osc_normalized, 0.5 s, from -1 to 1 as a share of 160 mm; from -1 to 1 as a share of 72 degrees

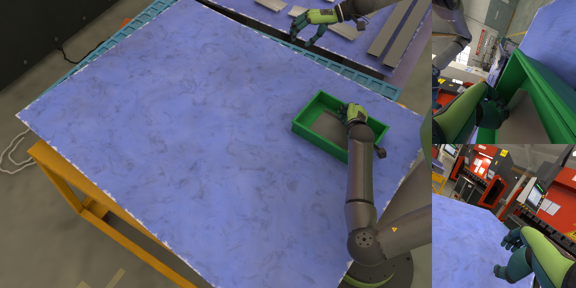R 490 -365 1140, 45 11 -88, 89 3 46, 41, tips 15 19 124, 21 75 125, 4 75 125, -12 76 122, -28 78 109. L 312 -166 959, 28 -47 -83, 54 80 -27, 0, tips 13 -42 123, 21 -52 125, 5 -54 125, -12 -44 119, -28 -50 109. Camera 688 665 1995, 6 -56 -83, -100 -9 -1

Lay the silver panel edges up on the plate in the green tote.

[-0.042, 0.071, -0.052, -0.031, 0.032, 0.035, 0.14, 0.000, 0.000, 0.000, 0.000, 0.000, 0.000, 0.000, 0.000, 0.000, 0.000, 0.000, 0.000, 0.000, 0.000, 0.000, 0.001, -0.003, -0.005, -0.006, 0.002, -0.006, 1.00, -0.010, 0.167, 0.091, 0.010, -0.130, 0.071, 0.001, -0.061, 0.035, 0.000, 0.000, 0.000, 0.000, 0.000, 0.000]
